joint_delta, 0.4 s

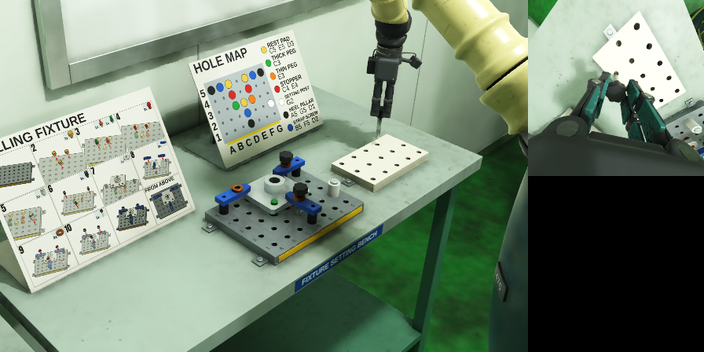R joints 132 29 -70 104 54 -47 76, 306 -861 136, 0 0 -100, 12 99 0, 29. Torso joints 700. Camera 488 776 913, 6 -85 -53, -100 -9 3

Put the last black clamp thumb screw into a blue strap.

R533413498539459478433471
